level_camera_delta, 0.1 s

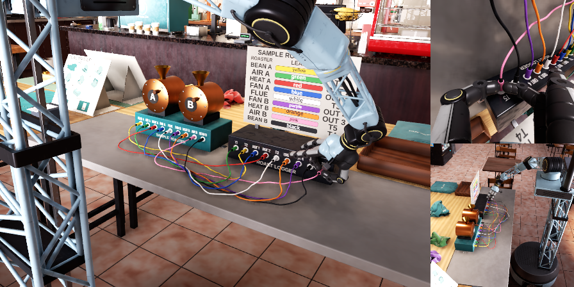R 363 530 1143, -23 79 57, -69 -54 48, 3, tips 0 -16 159, 30 103 174, 0 10 161, -30 95 176. Base. Camera 586, 1 36 93, 100 -3 0

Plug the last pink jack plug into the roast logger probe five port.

R504500507500500500497t500520486i500505497m500472479r500500500 B500500500
